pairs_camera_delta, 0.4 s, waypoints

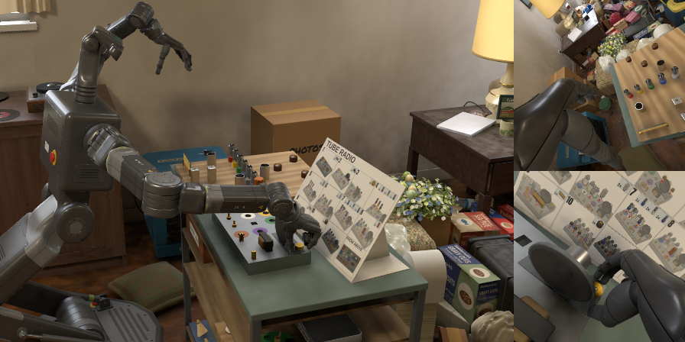R 123 214 1917, -7 86 50, 85 -21 48, 39, tips 16 21 124, 23 76 125, 6 74 125, -10 41 61, -22 40 55. L -294 -360 2380, -1 92 39, -88 18 -44, 96, tips 15 12 123, 21 -106 124, 4 -106 125, -13 -107 122, -28 -104 102. Base. Camera 1006, 1 -92 -39

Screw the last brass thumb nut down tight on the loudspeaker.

R: position x=+0 y=+0 z=-1 rotation rx=+0.0 ry=-0.1 rz=+0.0 grip=-3 thumb thumb_x=+0 thumb_y=+0 thumb_z=+0 index index_x=+0 index_y=-3 index_z=+0 middle middle_x=+0 middle_y=-2 middle_z=+0 ring ring_x=+0 ring_y=-1 ring_z=+4 little little_x=+0 little_y=-1 little_z=+4 | L: position x=+0 y=+0 z=-1 | base forward=+0 left=+0 turn_left=+0.0
